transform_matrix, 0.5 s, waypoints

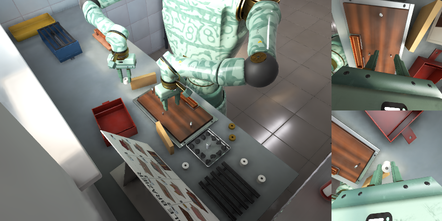R 412 -158 110, 10 6 -99, 60 -80 2, 24. L 405 98 107, 0 -1 -100, 94 -34 0, 43. Base. Camera 865 490 828, -46 -42 -78, -63 78 -5
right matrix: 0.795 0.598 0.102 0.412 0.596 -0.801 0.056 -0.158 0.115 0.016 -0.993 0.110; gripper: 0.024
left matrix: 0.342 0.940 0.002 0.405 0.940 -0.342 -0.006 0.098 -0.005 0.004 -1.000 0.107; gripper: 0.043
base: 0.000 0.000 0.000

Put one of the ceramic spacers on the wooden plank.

right matrix: 0.831 0.544 0.113 0.348 0.541 -0.839 0.059 -0.065 0.127 0.012 -0.992 0.110; gripper: 0.014
left matrix: 0.381 0.925 0.001 0.404 0.925 -0.381 0.000 0.263 0.000 0.001 -1.000 0.086
base: 0.000 0.000 -0.001
